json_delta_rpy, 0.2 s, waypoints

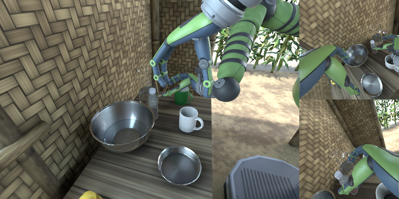R 733 67 193, 88 -4 -47, -1 -100 6, 90, tips 15 -13 145, 23 92 144, 6 92 144. L 643 320 355, 0 1 -100, -96 29 0, 90, tips 15 13 145, 23 -91 144, 6 -92 144. Camera 615 634 528, 28 -77 -56, -95 -31 -5

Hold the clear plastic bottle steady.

{"right": {"position": {"x": 7.1, "y": 0.3, "z": -24.8}, "rotation": {"roll": 1.1, "pitch": -1.0, "yaw": -2.0}, "grip": 0.73, "thumb": {"thumb_x": 0.0, "thumb_y": -1.0, "thumb_z": 0.0}, "index": {"index_x": 0.0, "index_y": -1.0, "index_z": 0.0}, "middle": {"middle_x": 0.0, "middle_y": -1.0, "middle_z": 0.0}}, "left": {"position": {"x": 33.1, "y": -52.3, "z": -22.3}, "rotation": {"roll": -0.5, "pitch": -0.2, "yaw": -13.0}, "grip": 0.60, "thumb": {"thumb_x": 0.0, "thumb_y": -11.0, "thumb_z": -1.0}, "index": {"index_x": 0.0, "index_y": 12.0, "index_z": 0.0}, "middle": {"middle_x": 0.0, "middle_y": 12.0, "middle_z": 0.0}}}
